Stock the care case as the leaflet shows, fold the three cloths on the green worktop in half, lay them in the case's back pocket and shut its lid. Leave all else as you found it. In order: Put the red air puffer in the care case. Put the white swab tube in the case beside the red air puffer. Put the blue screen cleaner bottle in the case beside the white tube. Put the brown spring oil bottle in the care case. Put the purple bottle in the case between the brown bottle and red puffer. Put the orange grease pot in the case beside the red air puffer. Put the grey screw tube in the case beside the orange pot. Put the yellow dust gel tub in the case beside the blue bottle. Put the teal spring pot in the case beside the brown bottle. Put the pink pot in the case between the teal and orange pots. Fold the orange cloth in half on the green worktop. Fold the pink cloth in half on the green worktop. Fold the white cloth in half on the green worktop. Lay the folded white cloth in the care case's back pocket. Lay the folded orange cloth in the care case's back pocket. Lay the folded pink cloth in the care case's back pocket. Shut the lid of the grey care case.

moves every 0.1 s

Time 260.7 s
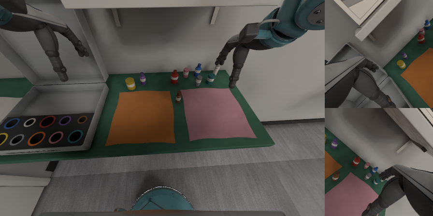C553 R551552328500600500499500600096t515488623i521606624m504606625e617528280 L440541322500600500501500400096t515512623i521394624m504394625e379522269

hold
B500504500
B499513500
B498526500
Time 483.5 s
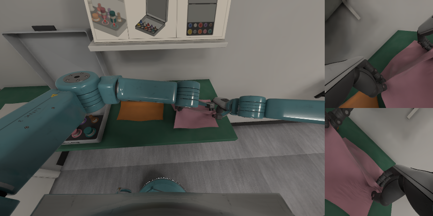C553 R567617331500600500496500600020t517535621i520565623m504573624e626541271 L520603332500600500505500400000t516469624i522456623m505458623e448552305

Rt500507498i500492499m500492499
Rt500506499i500493499m500494500
Rt500505499m500495500
Rt500502500i500497500m500496500
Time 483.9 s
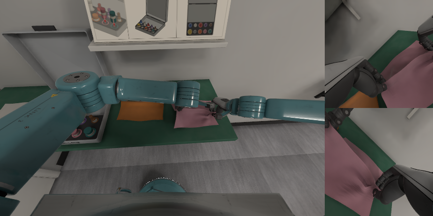C553 R567617331500600500496500600007t517540620i521559623m504565624e626541271 L520603332500600500505500400000t516469624i522456623m505458623e448552305

Rt500499501i500499500m500497500
Rt499497502i500500501m500499501
Rt499495502
Rt499495502i500501501
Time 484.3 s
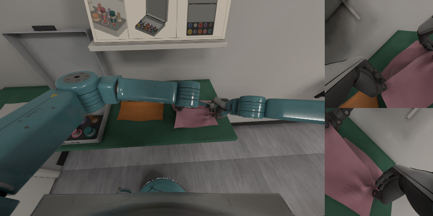C553 R567617331500600500496500600010t516536622i521559624m504563625e626541271 L520603332500600500505500400000t516469624i522456623m505458623e448552305

hold
Rt500497501
hold
Ri500501501
Rm500499500
Rt500507498i500496499m500497499
Rt501514496i500490497m500495499
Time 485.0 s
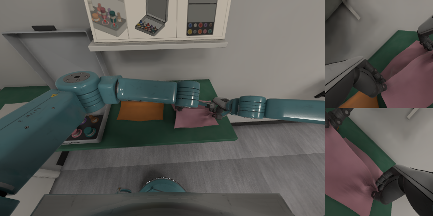C553 R567617331500600500496500600009t515536623i521558624m504561624e626541271 L520603332500600500505500400000t516469624i522456623m505458623e448552305

Rt502518494i500488496m500494498
Rm500495498
Ri499490496m500495498
Rt501513495
hold
Rt502514495m501495499
Ri500489496
hold
Rm500495498
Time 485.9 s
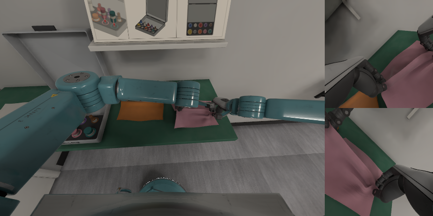C553 R567617331500600500496500600002t516540623i521556625m504558624e626541271 L520603332500600500505500400000t516469624i522456623m505458623e448552305

Rt501515495i499488496
hold
Rt501515494m500494498
Rt501516494i499487495
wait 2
R501498500i499486495m500494497 L500498500
R501495499 L500496500
R500491499t501517493m500493497 L500494500
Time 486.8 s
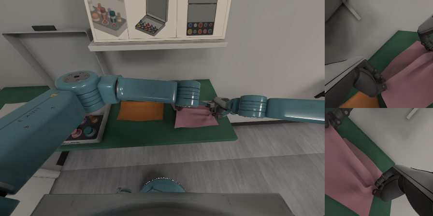C553 R567616331500600500496500600002t516539623i522556625m504557625e626540271 L520603332500600500505500400000t516469624i522456623m505458623e448552305

R500488499 L500492499
R501486500 L499490499
R501486500 L500489498
R500486500 L500490497
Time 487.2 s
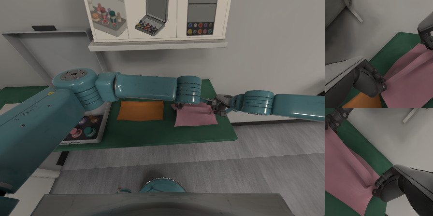C553 R567611331500600500496500600002t516539623i522556625m504557625e627538269 L520598331500600500505500400000t516469624i522456623m505458623e448550306

R500486499 L500491496
R501487498 L500491495
R501487497 L500490495
R501487495 L500490495
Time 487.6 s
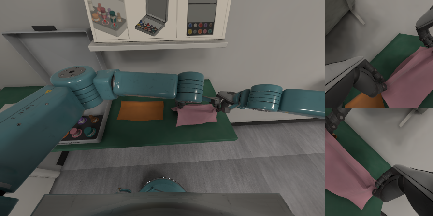C553 R568605330500600500496500600002t516539623i522556625m504557625e628536267 L520594329500600500505500400000t516469624i522456623m505458623e448549306

R500488495 L500491495
R500488494 L500491495
R501488494 L501491496
R500488494 L501491496
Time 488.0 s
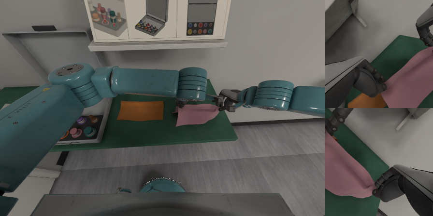C553 R568600327500600500496500600002t516539623i522556625m504557625e630535264 L520590327500600500505500400000t516469624i522456623m505458623e448547306

R500487495 L500491495e500492501
R500488495 L500490495e498489502
R501488495 L500490496e500488501
R501488494 L500491496e500488501
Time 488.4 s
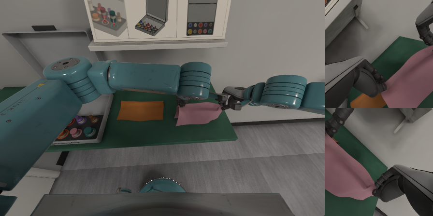C553 R568594325500600500496500600002t516539623i522556625m504557625e631533262 L520586325500600500505500400000t516469624i522456623m505458623e448543307

R500487494 L500491495e500487501
R500488495 L500492495e500488501
R500489495 L500493497e499488501
R500492496 L500495498e500489500
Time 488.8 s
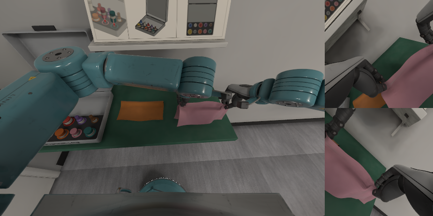C553 R568589323500600501496499600002t516539623i522556625m504557625e632532260 L520583323500600500505501400000t516469624i522456623m505458623e449537307

R501495498 L500497498e499491500
Le499494500
L500500500
hold
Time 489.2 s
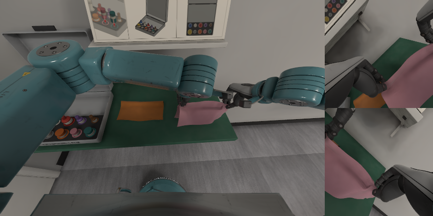C553 R568588322500600500496500600002t516539623i522556625m504557625e632532259 L520582323500600500505500400000t516469624i522456623m505458623e449535307

hold
R500500500500500501500
hold
R500500500
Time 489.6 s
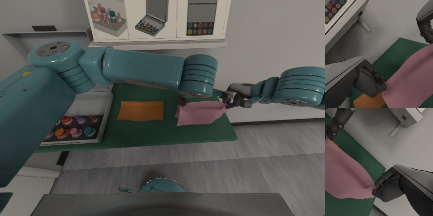C553 R568588322500600500496500600002t516539623i522556625m504557625e632532259 L520582323500600500505500400000t516469624i522456623m505458623e449535307

hold
hold
hold
hold
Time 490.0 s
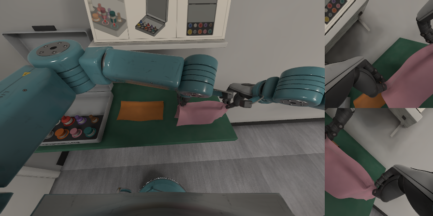C553 R568588322500600500496500600002t516539623i522556625m504557625e632532259 L520582323500600500505500400000t516469624i522456623m505458623e449535307

hold
hold
hold
hold
